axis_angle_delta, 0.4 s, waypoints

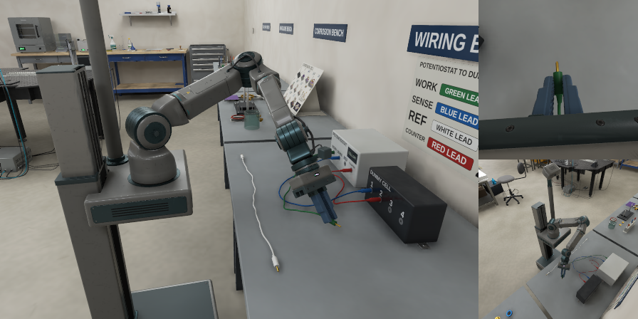R 494 -358 929, 27 -58 -77, -91 -41 -1, 11. Base. Camera 140 -969 1375, 19 90 -40, 98 -21 -1

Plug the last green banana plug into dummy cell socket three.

position: 5.9 2.4 0.4; rotation: 0.00 0.01 1.00 26.1; gripper: 0.0
base: 0.0 0.0 0.0
